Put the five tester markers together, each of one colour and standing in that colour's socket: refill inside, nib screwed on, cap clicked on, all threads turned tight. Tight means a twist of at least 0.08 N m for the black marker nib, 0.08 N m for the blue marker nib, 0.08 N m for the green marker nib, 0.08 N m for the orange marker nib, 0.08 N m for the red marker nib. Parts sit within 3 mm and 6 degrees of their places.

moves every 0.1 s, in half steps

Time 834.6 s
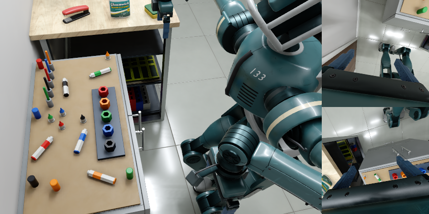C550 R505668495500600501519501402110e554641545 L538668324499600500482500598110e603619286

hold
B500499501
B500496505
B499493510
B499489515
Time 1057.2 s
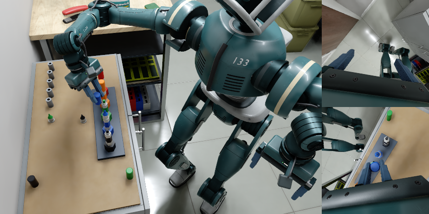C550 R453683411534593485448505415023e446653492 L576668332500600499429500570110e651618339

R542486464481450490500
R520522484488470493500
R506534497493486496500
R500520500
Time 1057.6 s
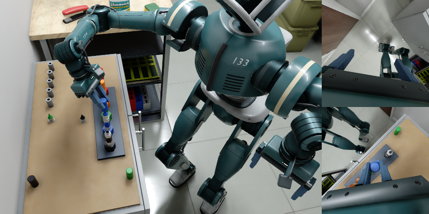C550 R458686407541590485467499406023e445656488 L575668332500600499429500570110e651619339

hold
R500500500
hold
R500512500
R500532500
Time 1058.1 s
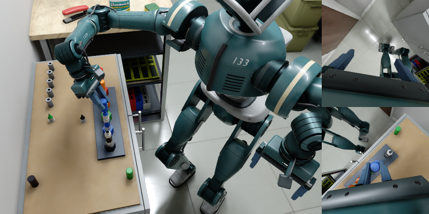C550 R458687407541590485467499406023e446657488 L576668332500600499429500570110e651619339

R499544502
R499548502
R500542500
R500534500
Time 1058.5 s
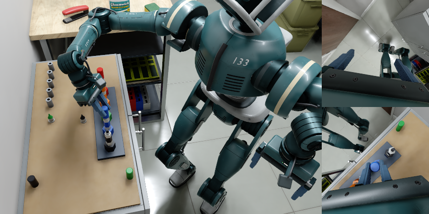C550 R458696407541590485467500406023e446660489 L576668332500600499429500570110e651619339

R500524500
R499530502
R499530502
hold
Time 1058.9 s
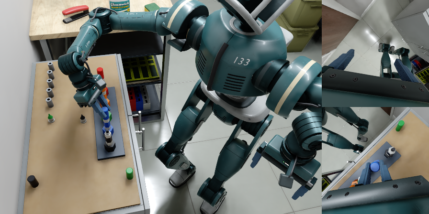C550 R458698407541590484467498406023e446660490 L576668332499600499429500570110e651618339

R499524502504496502500
R501510503504492502500
R501504503502492501500
R500502500
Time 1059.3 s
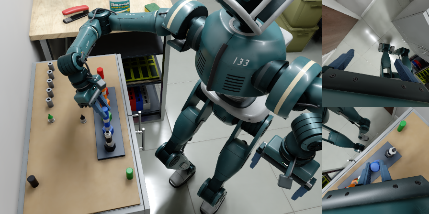C550 R458697408542590486471499404023e446660489 L576668332500600499429500570110e651619339

hold
hold
hold
R500504500500498500513
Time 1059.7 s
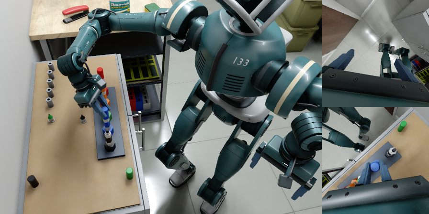C550 R458697407542590487472499404023e446660488 L576668332500600499429500570110e651619339

hold
hold
hold
R496484503
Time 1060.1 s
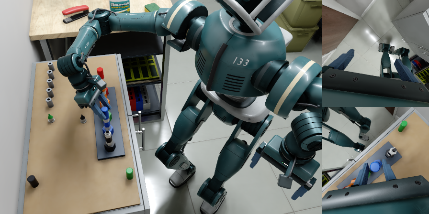C550 R457698408542590487472499404036e446660488 L576668332500600499429500570110e651618339

R488460505
R479456505501502503500
R475470505502502505500
R456496510504500509500
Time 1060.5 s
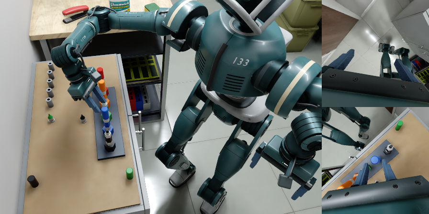C550 R452690409539591487471499404036e446658488 L576668332500600499429500570110e651618339

R423526520507502517500
R399546527508502523500e500492504
R388552530510502524500e500496500
R384552530509504525500
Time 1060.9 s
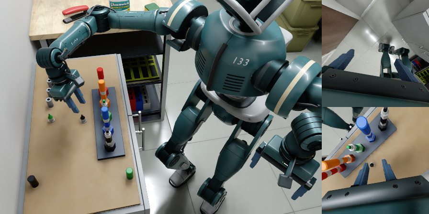C550 R430700415524597493470501405036e446657488 L576668332499600499429500570110e651618339

R384552530508502527500
R382552529508502527500
R384552530508504527500
R400550525506502522500
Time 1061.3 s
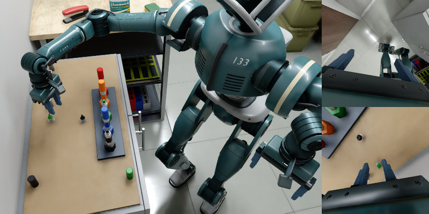C550 R405711421506600498467500406036e445658485 L576668332500600499429500570110e651618339

R431548518505500516500
R463536510501500510500
R486516504
hold
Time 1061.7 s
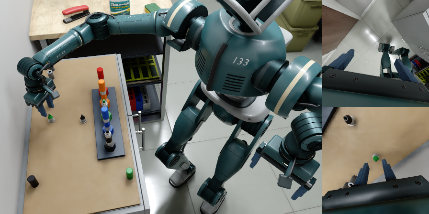C550 R398717423501600500467500406036e445660482 L576668332500600499429500570110e651618339

hold
hold
R499528497
R497556496
R499564497
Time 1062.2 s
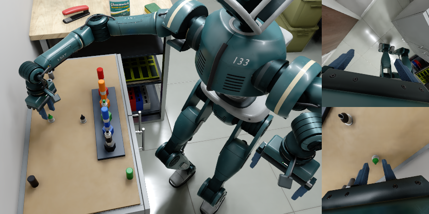C550 R398723423500600500467500406036e445662481 L576668332500600499429500570110e651618339

R501552498
R502528501
R499510502
hold
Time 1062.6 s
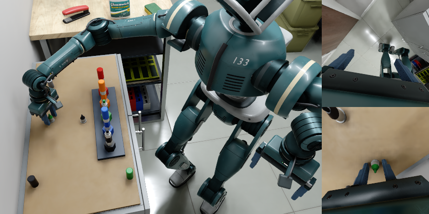C550 R398730422500600500467500406036e446665480 L576668332500600499429500570110e651618339

hold
R501498498502500501464
hold
hold
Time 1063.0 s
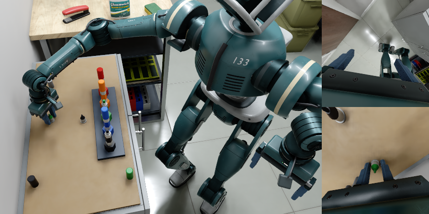C550 R398730422500600500467500406024e446665480 L576668332500600499429500570110e651618339

hold
hold
hold
R502498501
R506480501498494499500
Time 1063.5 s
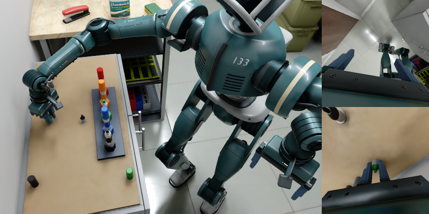C550 R398729422500600500468500405018e446665480 L576668332500600499429500570110e651618339

R518458501498482499500
R549444502500464500500
R583438502500446500500
R601434502499434497500
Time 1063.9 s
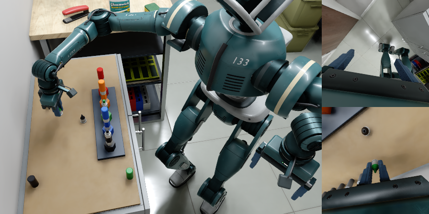C550 R411717423499600499499499400018e446661489 L576668332500600499429500570110e651618339

R606434502501432498500
R606434502501432498500
R607432503501430498500
R608432502501430498500
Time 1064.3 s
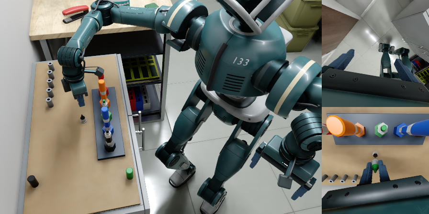C550 R434702424499600499550500413018e448656498 L576668332500600499429500570110e651618339

R604434502501432498500
R589446503501440498500
R568464500501452498500e497484496
R538500500501470498500
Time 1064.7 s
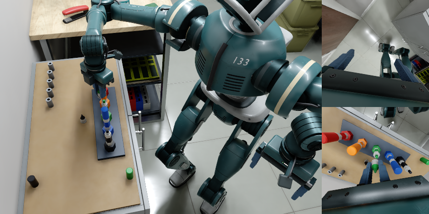C550 R452692424499600500580500440018e448652498 L576668332500600499429500570110e651618339

R514530499499484497500
R503526499
R500510500
hold
R500500500
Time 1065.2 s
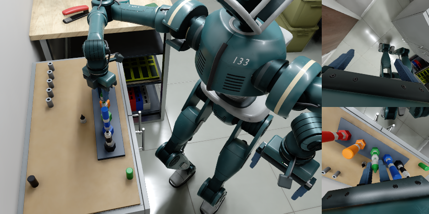C550 R453696424500600499582499443018e448653499 L576668332500600499429500570110e651618339

hold
R500504500502500501500
R500508500
R500518500
R500526500
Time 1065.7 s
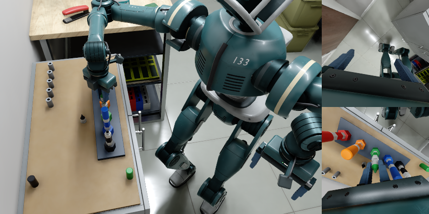C550 R452699424500600500582500443018e448654499 L576668332500600499429500570110e651618339

R500522500
R500514500
R500508500
hold
